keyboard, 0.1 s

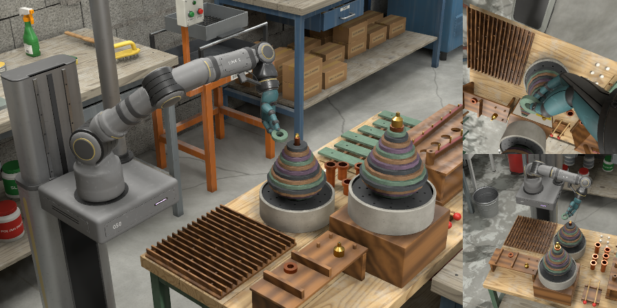R 89 832 1688, 31 33 -89, -11 94 31, 6, tips 13 30 104, 17 49 105, 4 49 105. Base. Camera 1089, -2 47 88, 100 4 0

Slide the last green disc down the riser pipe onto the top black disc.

> d8 r5 w1 k3 q3 l2 x6
